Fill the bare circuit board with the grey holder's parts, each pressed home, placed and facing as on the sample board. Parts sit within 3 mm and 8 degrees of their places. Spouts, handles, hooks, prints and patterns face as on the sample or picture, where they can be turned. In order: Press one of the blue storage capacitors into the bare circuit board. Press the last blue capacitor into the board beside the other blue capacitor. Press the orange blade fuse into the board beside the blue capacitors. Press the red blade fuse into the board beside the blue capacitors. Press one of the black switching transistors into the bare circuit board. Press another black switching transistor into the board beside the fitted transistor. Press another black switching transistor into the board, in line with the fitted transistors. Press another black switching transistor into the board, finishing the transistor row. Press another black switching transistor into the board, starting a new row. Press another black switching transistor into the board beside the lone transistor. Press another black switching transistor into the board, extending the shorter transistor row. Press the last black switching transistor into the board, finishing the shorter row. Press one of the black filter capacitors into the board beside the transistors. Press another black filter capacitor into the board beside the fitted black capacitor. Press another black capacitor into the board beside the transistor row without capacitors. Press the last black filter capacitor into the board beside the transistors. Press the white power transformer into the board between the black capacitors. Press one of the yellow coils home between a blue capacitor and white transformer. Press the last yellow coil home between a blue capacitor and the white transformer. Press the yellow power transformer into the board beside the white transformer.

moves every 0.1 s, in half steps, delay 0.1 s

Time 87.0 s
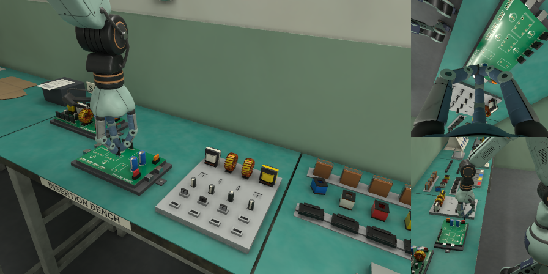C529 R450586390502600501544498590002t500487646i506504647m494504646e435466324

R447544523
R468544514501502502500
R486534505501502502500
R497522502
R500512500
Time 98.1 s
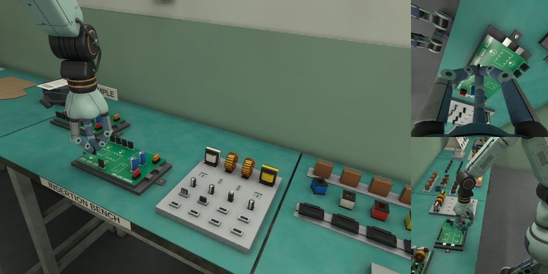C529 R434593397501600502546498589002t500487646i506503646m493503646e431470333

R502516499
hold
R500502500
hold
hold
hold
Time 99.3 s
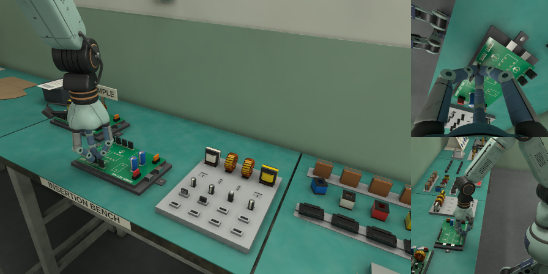C529 R434599397501600502546498589002t500487646i506503646m493503646e431472337

hold
hold
Rt500511494i495493496m505492495
hold
Rt500515492i493491494m508490493
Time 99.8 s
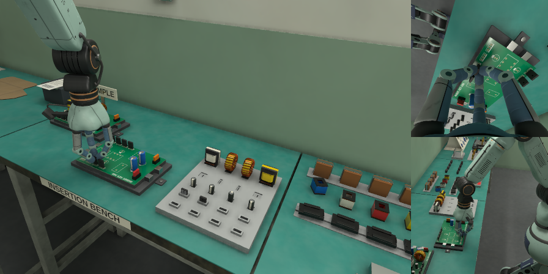C529 R434599397501600502546498589002t500487646i506503646m493503646e432473337

R500506500t500520489i485486489m515486488
R502512499t500522487i483485486m518485485
R502516499
R499518498t500521488
R500512500
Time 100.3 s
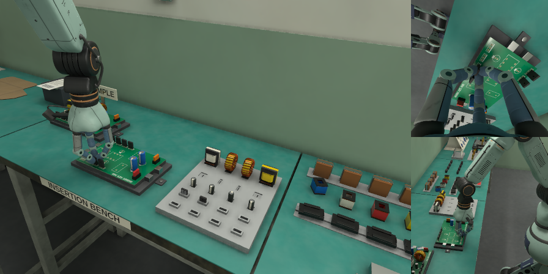C529 R434600397501600502546498589000t500488646i505503645m494503645e432473338

R500504500t500519489i479488483m521489484
R500500500
R500498500
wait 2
Rt500510495i489493493m511494493
R501500502t500499500i499500500m501500500
Rt500498500i502501500m498501500
R500502500t500496500i503502500m497502500
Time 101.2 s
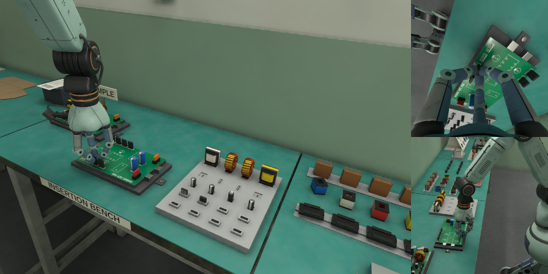C529 R434600397501600502546498589003t500486646i506504646m493504646e432473337

Rt500494500i508505500m493504500
Rt500493500i509504501m493504501
Rt500498500i508504501m494504501
R500498500m496502501
R500492500i502501500
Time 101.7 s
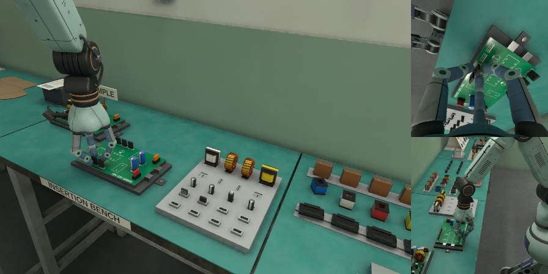C529 R434600397501600502546498589021t500480646i515509646m485508646e432473338

R502482499m499501500
R512464496
R525450491500498500500
R550456479500496500500
R572470470
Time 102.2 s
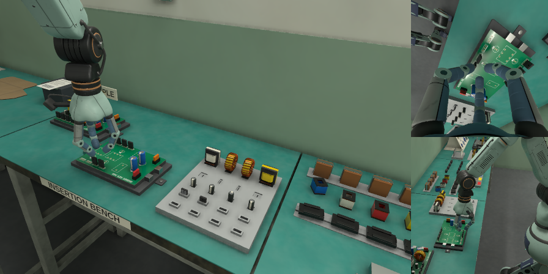C529 R438592395501600502545498589022t500481646i516510646m484510646e432470332

R593484464497500500500
R607496458497504500500
R614500455498506501500
R612500455500506500500
R613502454499506498500
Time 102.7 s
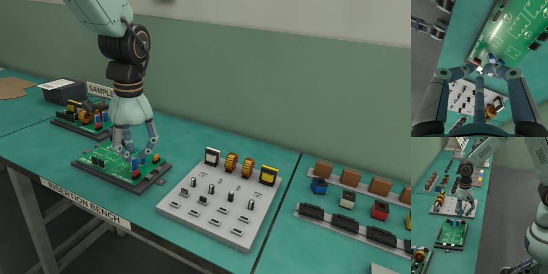C529 R465589385499600501547499588022t500481646i516510646m484510646e439467325

R612504455
R614512455499504498500
R610524456499504498500
R595540463497498500500
R575550470497494500500
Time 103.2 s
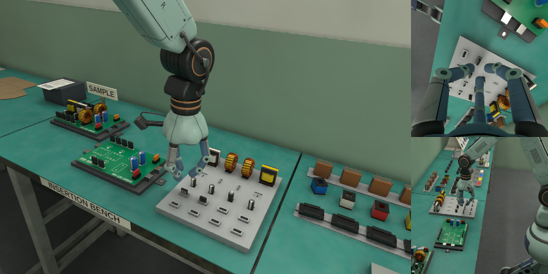C529 R495592373499600501550499587022t500481646i516510646m484510646e450470325

R550548479499494498500
R529538488500496497500
R512526496
R504514499
R500506500
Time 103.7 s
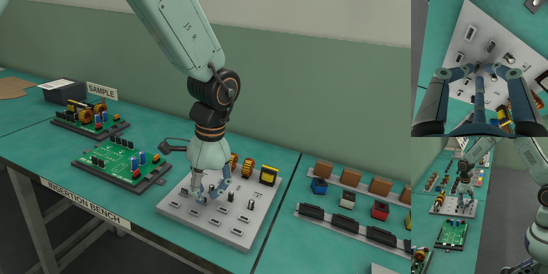C529 R505603369500600500546500589022t500481646i516510646m484510646e460477329

hold
hold
hold
R500502500t500505500i496498500m504497500
R500504500
Ri496497500m504497500
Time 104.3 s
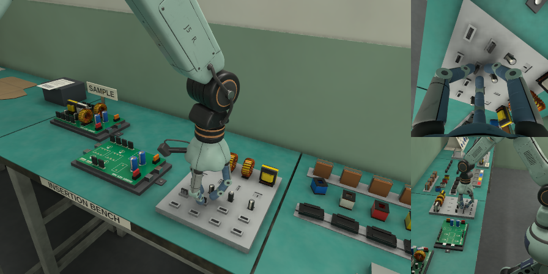C529 R505603369500600500546500589018t500483646i515509647m485509647e460477329

Rt500505500i496497500m504498500
Ri496497500m504498500
Rt500499500i496498500m504498500
Ri495498500m505497500
Ri499500500m505497500
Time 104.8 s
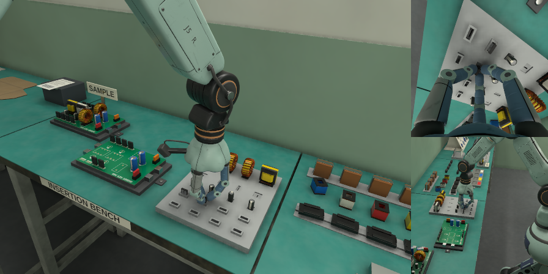C529 R505603369500600500546500589008t500486647i510505647m491506647e460478329

Rm505497500
Rt500504498i496497497m503498497
Rt500508497i492495495m507496494
Rt500510496i488493493m510494492
hold
